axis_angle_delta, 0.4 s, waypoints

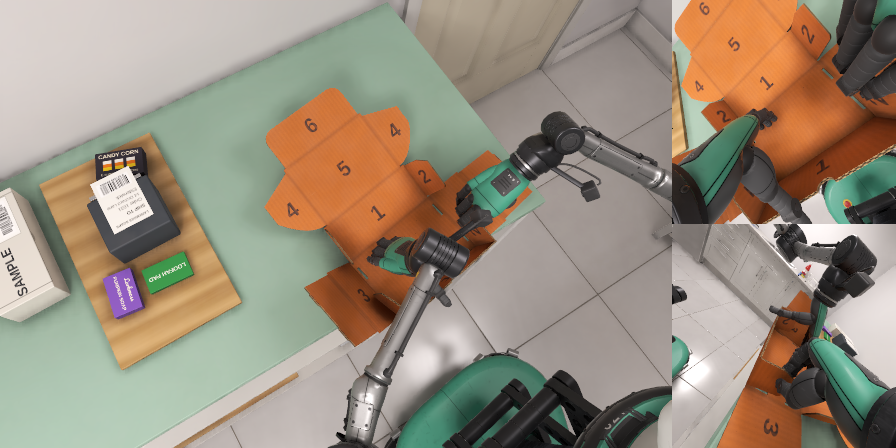R 482 -112 67, 5 21 -98, 0 98 21, 0, tips 16 42 121, 17 53 125, 4 54 126, -12 47 120, -27 49 109. L 473 35 38, -42 1 -91, -91 1 42, 96, tips 16 34 110, 21 -125 111, 4 -124 113, -13 -126 109, -29 -121 88. Base. Camera 392 317 962, 26 -24 -94, -63 -78 2

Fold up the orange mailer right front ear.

right position: 1.3 0.0 -1.0; rotation: -0.18 0.20 0.96 1.7; thumb: 0.2 1.9 -0.9; index: 0.2 -1.6 -0.7; middle: 0.1 -0.9 -0.5; ring: 0.0 0.0 0.0; little: 0.0 0.0 0.0
left position: -0.1 0.2 -1.5; rotation: 0.06 1.00 -0.02 2.9; thumb: 0.0 -0.8 0.5; index: 0.0 0.0 0.0; middle: 0.0 0.4 0.3; ring: 0.0 0.1 0.1; little: 0.0 0.0 0.0
base: 0.0 0.0 0.0
